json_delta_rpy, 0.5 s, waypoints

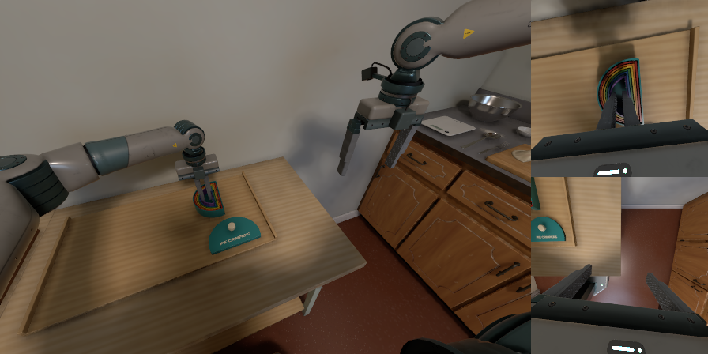R 466 -361 282, 0 0 -100, 0 -100 0, 128. L 686 80 47, 0 0 -100, 14 -99 0, 14. Base. Camera 138 -21 592, 73 -17 -66, -23 -97 0

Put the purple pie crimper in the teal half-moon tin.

{"right": {"position": {"x": -0.1, "y": 0.1, "z": 0.0}, "rotation": {"roll": -0.1, "pitch": -0.1, "yaw": 0.0}}, "left": {"position": {"x": 0.4, "y": -0.3, "z": -14.2}, "rotation": {"roll": 0.0, "pitch": -0.1, "yaw": 0.0}, "grip": 0.14}, "base": {"forward": 0.0, "left": -0.1, "turn_left": 0.0}}
